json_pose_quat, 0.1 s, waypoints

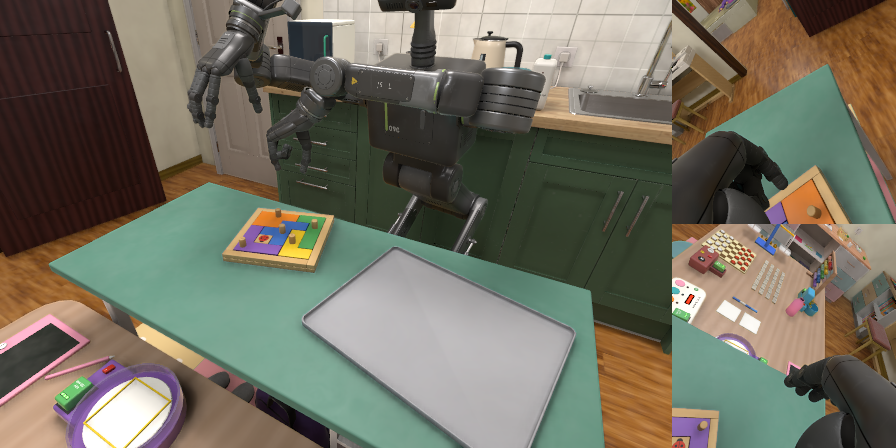R 603 -106 283, 0 0 -100, 100 0 0, 96, tips 15 -12 123, 21 106 124, 4 106 125, -13 107 122, -28 104 102. L 491 -83 146, 0 0 -100, -44 90 0, 29, tips 15 -16 124, 15 -77 125, 7 -43 74, -10 -41 66, -21 -39 59. Camera 1000 467 460, -65 -54 -53, -63 77 0
{"right": {"position": [0.603, -0.106, 0.283], "rotation": [0.001, -0.707, -0.707, 0.001], "gripper": 0.096, "thumb": [0.015, -0.012, 0.123], "index": [0.021, 0.106, 0.124], "middle": [0.004, 0.106, 0.125], "ring": [-0.013, 0.107, 0.122], "little": [-0.028, 0.104, 0.102]}, "left": {"position": [0.491, -0.083, 0.146], "rotation": [0.000, -0.224, 0.975, -0.001], "gripper": 0.029, "thumb": [0.015, -0.016, 0.124], "index": [0.015, -0.077, 0.125], "middle": [0.007, -0.043, 0.074], "ring": [-0.010, -0.041, 0.066], "little": [-0.021, -0.039, 0.059]}}

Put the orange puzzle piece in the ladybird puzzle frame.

{"done": true}
